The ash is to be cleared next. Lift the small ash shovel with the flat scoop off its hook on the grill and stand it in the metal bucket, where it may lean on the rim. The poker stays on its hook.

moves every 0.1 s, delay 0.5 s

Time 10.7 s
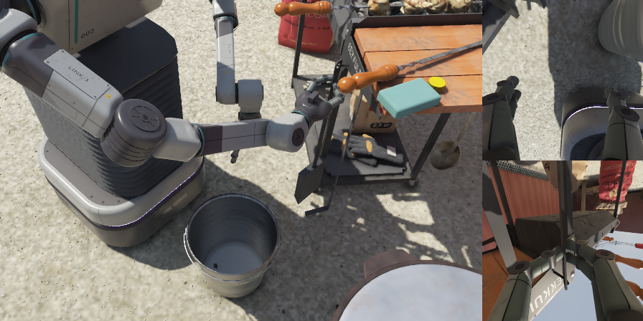C551 R561689471560500580420500560000t500494642i512509646m488508645e446648387 L507765481500600500434500425126t500575645i512426647m488426647e485671567

R481448478500507499500
R481449476500507499500
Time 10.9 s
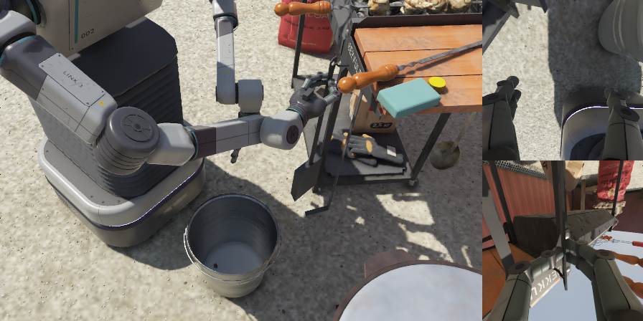C551 R556684470560501580420500560000t500494642i512509646m488508645e441649380 L507765481500600500434500425126t500575645i512426647m488426647e485671567

R481451475500507499500
R480452474501507499500
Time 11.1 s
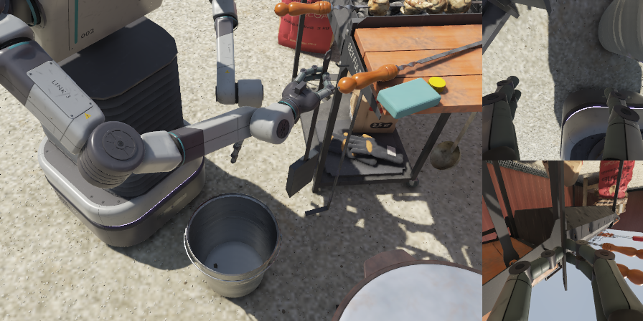C551 R552675467564500577423500564000t500494642i512509646m488508645e434651373 L507765481500600500434500425126t500575645i512426647m488426647e485671567

R477455472501507500500
R472461469500507500500e467509491
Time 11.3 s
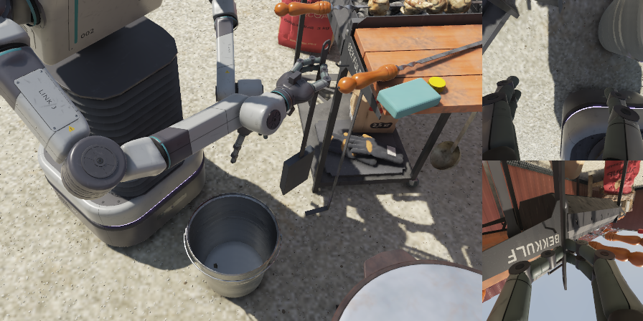C551 R548664462568501573427500568000t500494642i512509646m488508645e427654369 L507765481500600500434500425126t500575645i512426647m488426647e485671567

R467468466500508500500t500519490i500477486m500477487e461511492
R463477465501508499500
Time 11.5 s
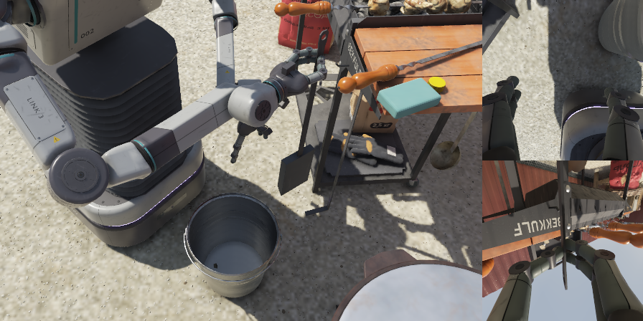C551 R545654456572501569431500572000t500494642i512508646m488508645e420657366 L507765481500600500434500425126t500575645i512426647m488426647e485671567

R460484464501508499500
R458492465500507500500
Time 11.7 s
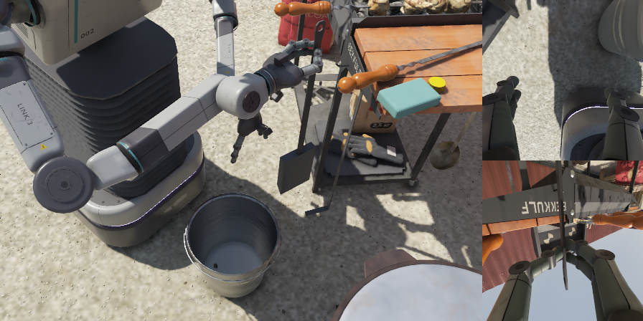C551 R540645450576500566434500576000t500494642i512508646m488508645e414659364 L507765481500600500434500425126t500575645i512426647m488426647e485671567

R457496466500507500500
R458498466500507500500
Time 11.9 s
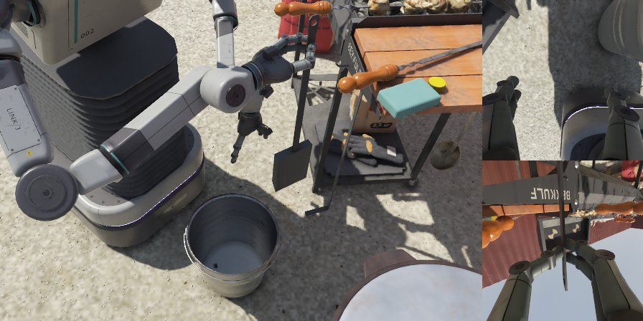C551 R534638443579501561439500579000t500494642i512508646m488508645e406661362 L507765481500600500434500425126t500575645i512426647m488426647e485671567

R461499469500506499500
R465499472500505499500
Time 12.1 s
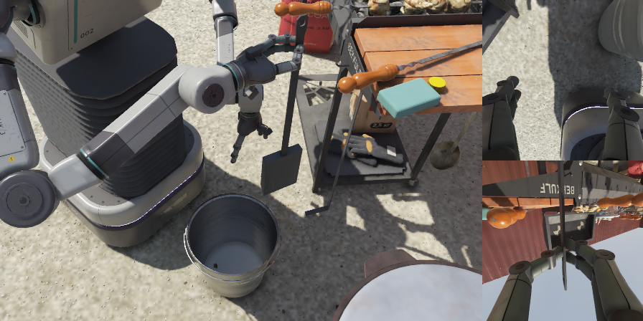C551 R525635435583500556444500583000t500494642i512508646m488508645e395663360 L507765481500600500434500425126t500575645i512426647m488426647e485671567

R469499475501505500500
R473499479501505500500
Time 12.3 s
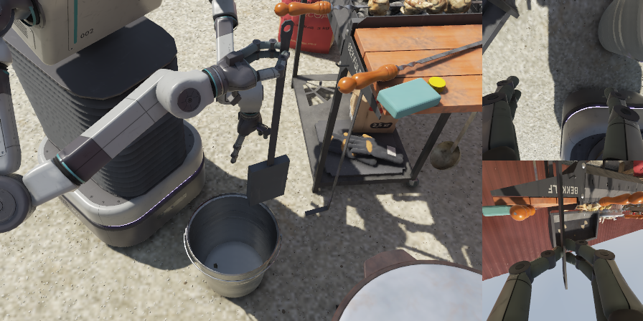C551 R516635427586501552448500586000t500494642i512508645m488508645e383662358 L507765481500600500434500425126t500575645i512426647m488426647e485671567

R478499483500504499500
R482499486500503499500e476484497
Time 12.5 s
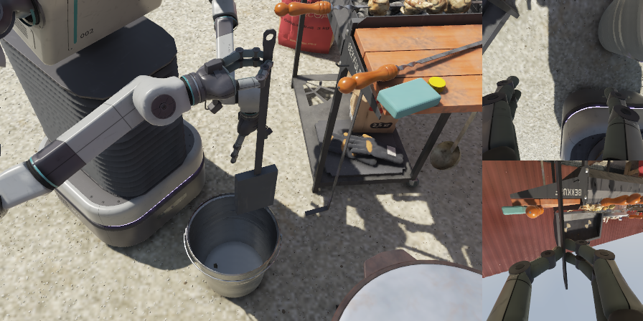C551 R508635420588501548452500588000t500494642i512508645m488508645e371660357 L507765481500600500434500425126t500575645i512426647m488426647e485671567

R487498490500502500500e484483495
R493499495t500518490i500476486e492490497
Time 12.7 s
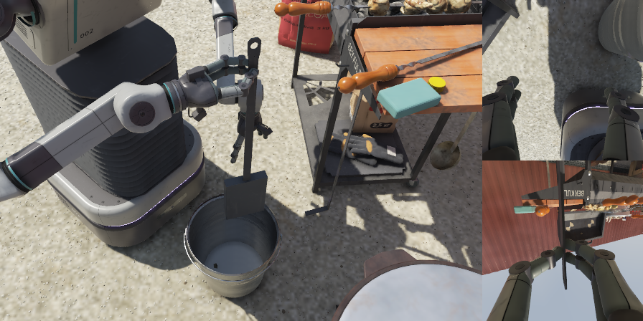C551 R501635414590500544456500590000t500494642i512508645m488508645e361657357 L507765481500600500434500425126t500575645i512426647m488426647e485671567

Re498497499
R499499501
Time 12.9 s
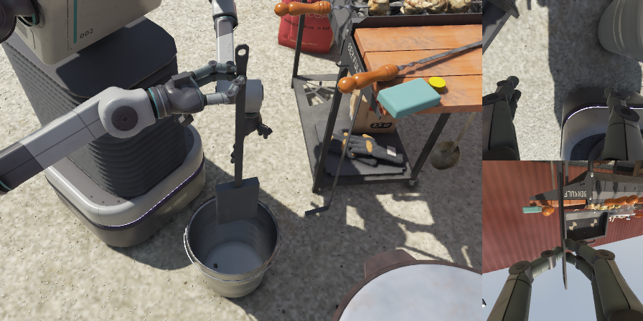C551 R496635410591500541459500591000t500494642i512508645m488508645e354655358 L507765481500600500434500425126t500575645i512426647m488426647e485671567

hold
hold
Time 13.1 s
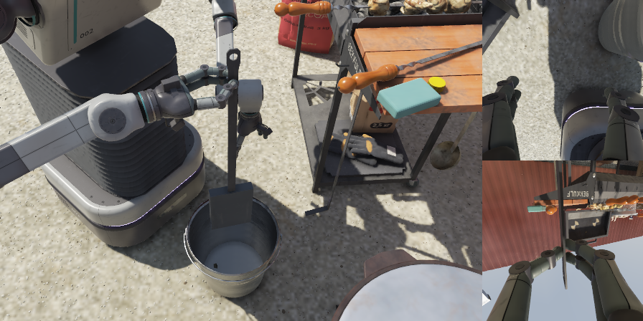C551 R494635408592500540460500592000t500494642i512508645m488508645e350651357 L507765481500600500434500425126t500575645i512426647m488426647e485671567

hold
L500499501
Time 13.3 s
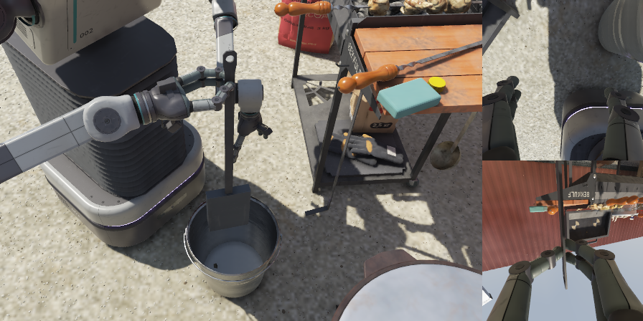C551 R493635407592500540460500592000t500494642i512508645m488508645e349650357 L507765481500600500434500425126t500575645i512426647m488426647e485671567

hold
hold
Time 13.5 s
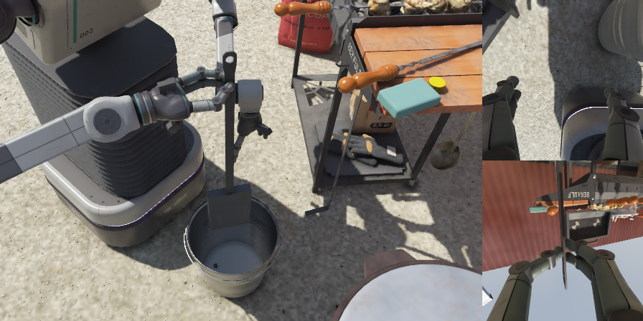C551 R493635408592500540460500592000t500494642i512508645m488508645e349651357 L507765481500600500434500425126t500575645i512426647m488426647e485671567

hold
R499513501t500517491m500476486
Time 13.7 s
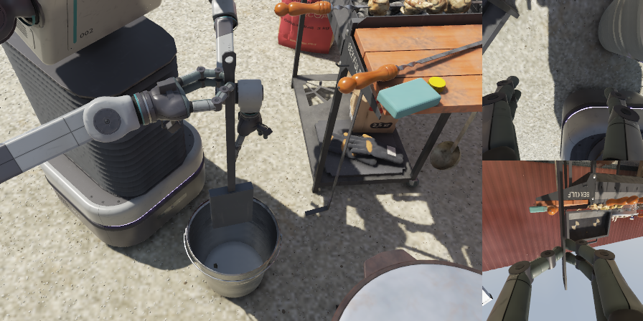C551 R493635408592500540460500592000t500494642i512508645m488508645e349651357 L507765481500600500434500425126t500575645i512426647m488426647e485671567

R499529501
R500544501
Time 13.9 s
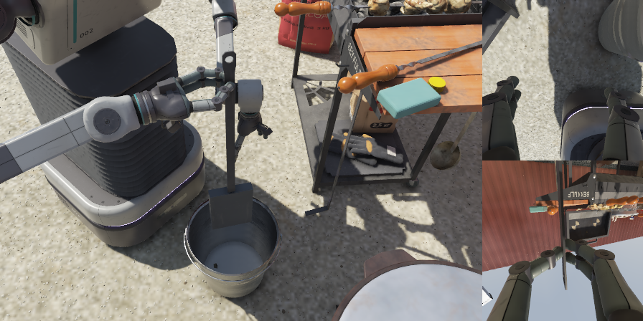C551 R493635408592500540460500592000t500494642i512508645m488508645e349651357 L507765481500600500434500425126t500575645i512426647m488426647e485671567

R500550501
R499553501
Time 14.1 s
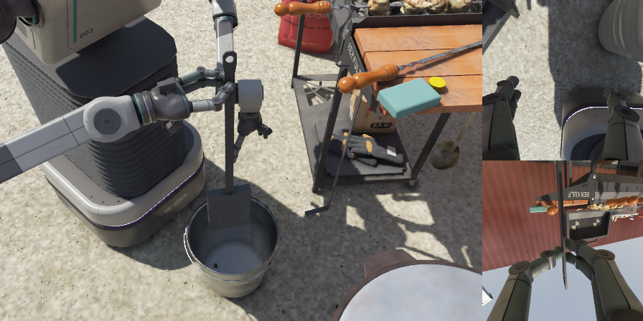C551 R493635408592500540460500592000t500494642i512508645m488508645e349651357 L507765481500600500434500425126t500575645i512426647m488426647e485671567

R499553501
R499553500
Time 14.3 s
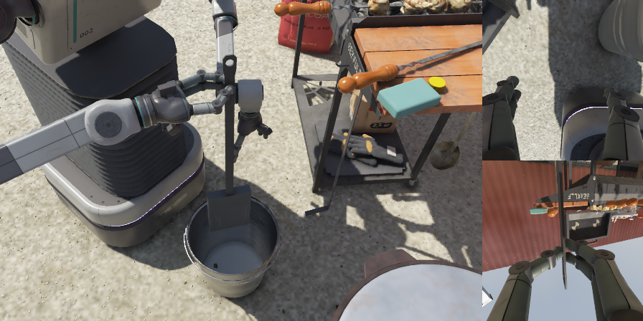C551 R493641408592500540460500592000t500494642i512508645m488508645e348653359 L507765481500600500434500425126t500575645i512426647m488426647e485671567

R499553500
R499553501
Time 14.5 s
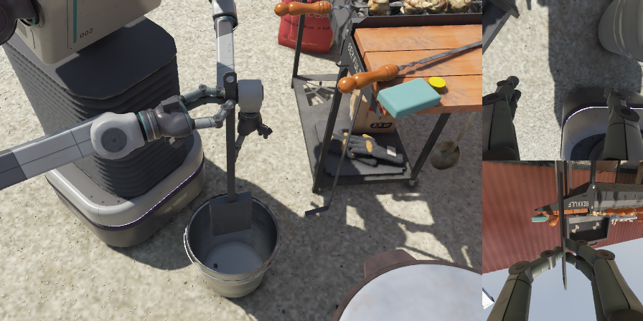C551 R493652408592500540460500592000t500494642i512508645m488508645e346657363 L507765481500600500434500425126t500575645i512426647m488426647e485671567

R500553501
R500550500
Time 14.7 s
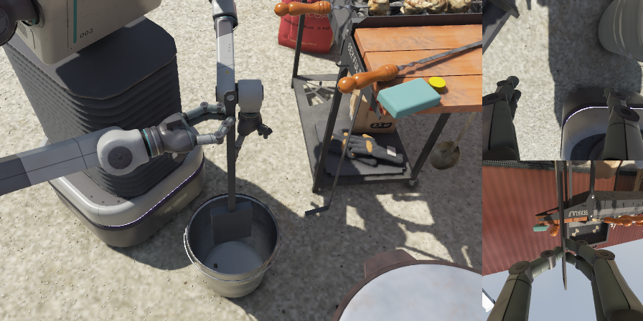C551 R493664408592500540460500592000t500494642i512508645m488508645e345660367 L507765481500600500434500425126t500575645i512426647m488426647e485671567

R499544500t500517492i500476485
R499535500
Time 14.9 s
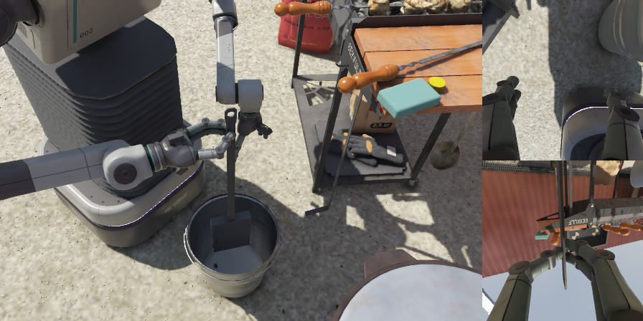C551 R493676408592500540460500592000t500494642i512508645m488508645e346663371 L507765481500600500434500425126t500575645i512426647m488426647e485671567

R500526499
R503517492501500501500
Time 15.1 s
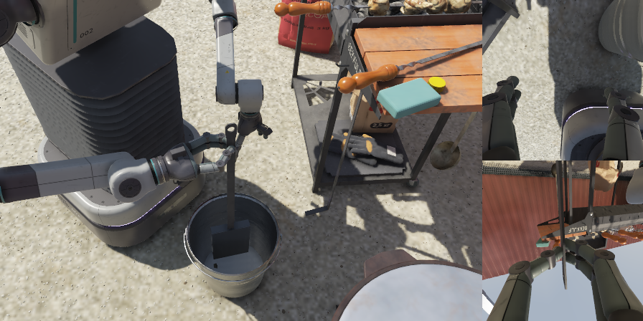C551 R493688408592500540460500592000t500494642i512508645m488508645e347667374 L507765481500600500434500425126t500575645i512426647m488426647e485671567

R507513484503500502500
R512506472506501503500e518496482
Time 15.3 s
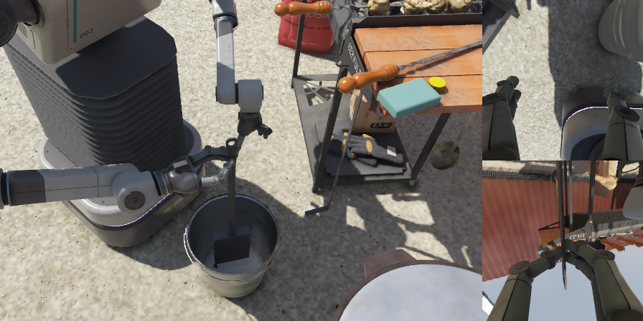C551 R493698408592500540460500592000t500493642i512508645m488508645e348670377 L507765481500600500434500425126t500575645i512426647m488426647e485671567

R516502463508501504500e522493477
R518504455508500505500
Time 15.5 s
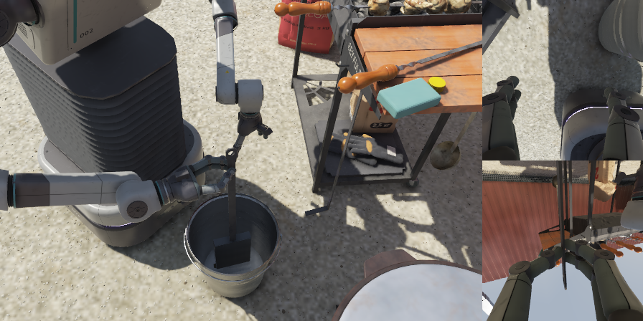C551 R493704408592500540460500592000t500493643i512508645m488508645e350671379 L507765481500600500434500425126t500575645i512426647m488426647e485671567

R520506453509500505500
R521508451510500505500
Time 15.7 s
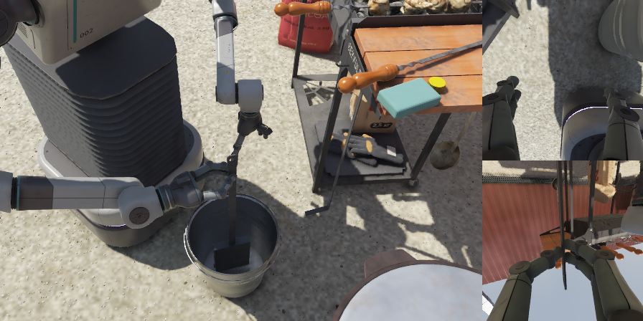C551 R494708404592500540460497592000t500493643i512508645m488508645e352672377 L507765481500600500434500425126t500575645i512426647m488426647e485671567

R521509451511500505500
R520510453510500505500
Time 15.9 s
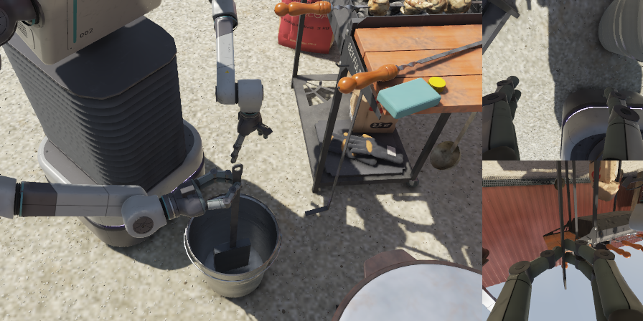C551 R498708397592500539461491592000t500493643i512508645m488508645e356670373 L507765481500600500434500425126t500575645i512426647m488426647e485671567

R519510458508500504500
R516508465507500503500
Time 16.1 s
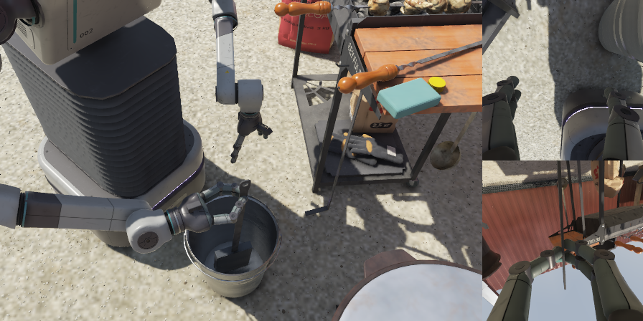C551 R502709387592500540461484591000t500493643i512508645m488507645e362668368 L507765481500600500434500425126t500575645i512426647m488426647e485671567

R513507470506501503500
R511506475505501503500
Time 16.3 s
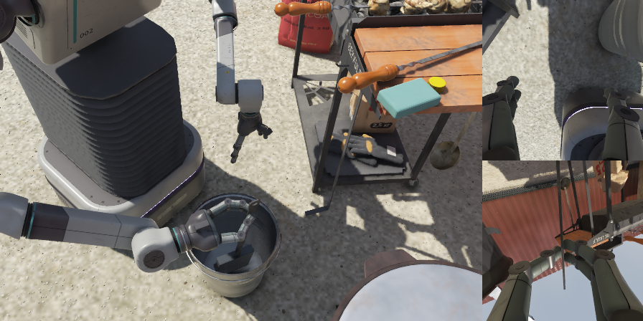C551 R507712376592500540461475589000t500492643i512507645m488507645e369667364 L507765481500600500434500425126t500575645i512426647m488426647e485671567

R509505479504501502500
R505502488503500501500
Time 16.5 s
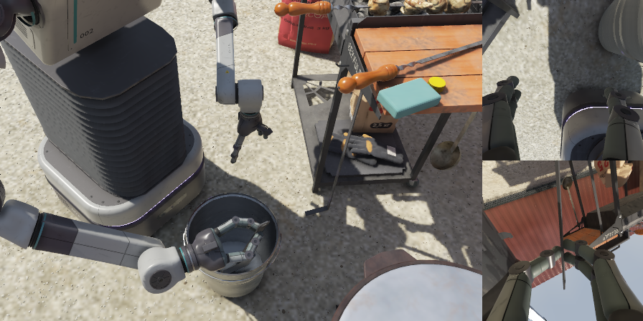C551 R511715367592500540462468587000t500492643i512507645m488507645e376666362 L507765481500600500434500425126t500575645i512426647m488426647e485671567

hold
hold
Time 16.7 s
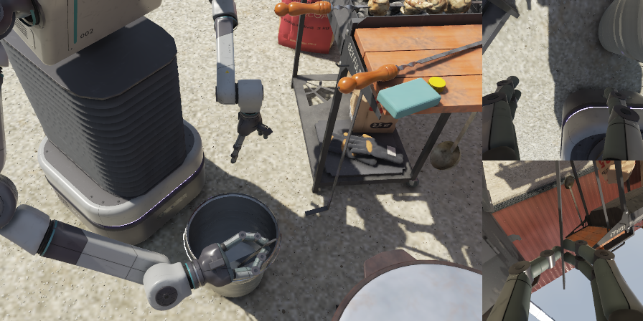C551 R514717360592500540463463585000t500492643i512507645m488507645e382665361 L507765481500600500434500425126t500575645i512426647m488426647e485671567

hold
Rt500515493i500482490m500482490
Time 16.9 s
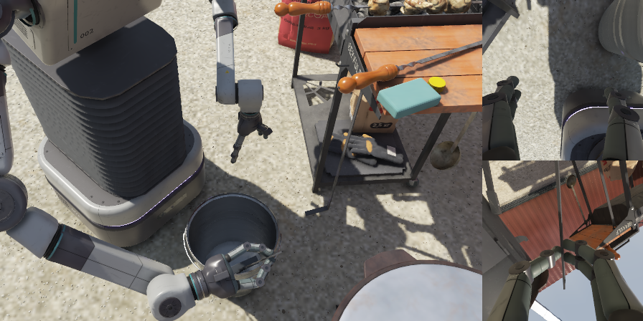C551 R516718355592500540464460584000t500492643i512507645m488507645e387665362 L507765481500600500434500425126t500575645i512426647m488426647e485671567

Rt500505498i500494497m500494497
Rt500499500i500501500m500501500
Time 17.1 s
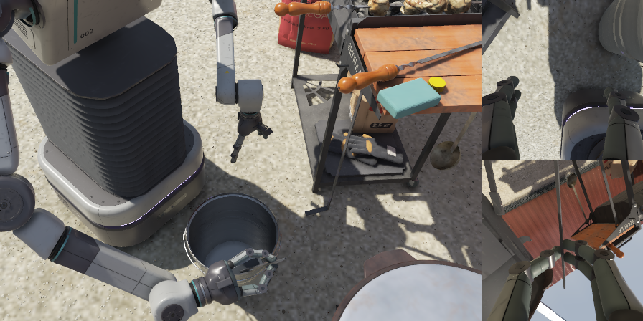C551 R516719354592500540464459583000t500492643i512507645m488507645e388665362 L507765481500600500434500425126t500575645i512426647m488426647e485671567

Rt500499500i500501500m500501500
Rt500498500i500501500m500501500
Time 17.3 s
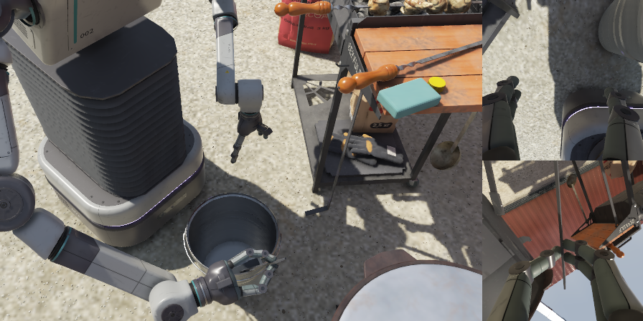C551 R516719354592500540464459584000t500492643i512507645m488507645e388665362 L507765481500600500434500425126t500575645i512426647m488426647e485671567

Rt500498500i500502500m500502500
Rt500494500i500506500m500506500
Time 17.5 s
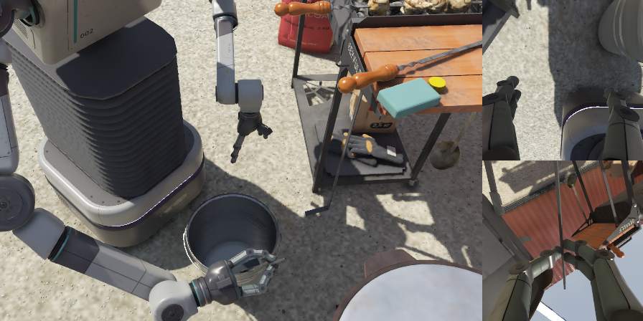C551 R516719354592500540464459584000t500492644i512507645m488508645e388665362 L507765481500600500434500425126t500575645i512426647m488426647e485671567

Rt500493501i500507501m500507501
Ri500506501m500506501
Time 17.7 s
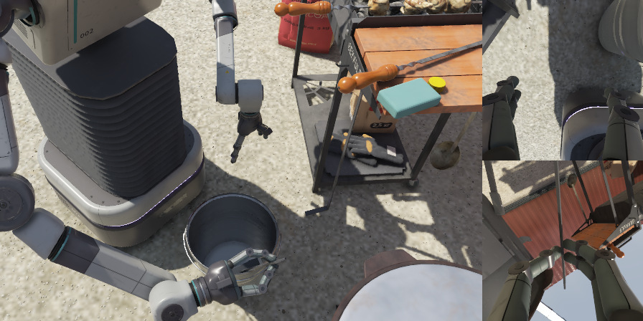C551 R516719354592500540464459584002t500490644i512509645m488509646e388665362 L507765481500600500434500425126t500575645i512426647m488426647e485671567

Rt500496501i500504501
R497498500t500496501i500504501m500504501
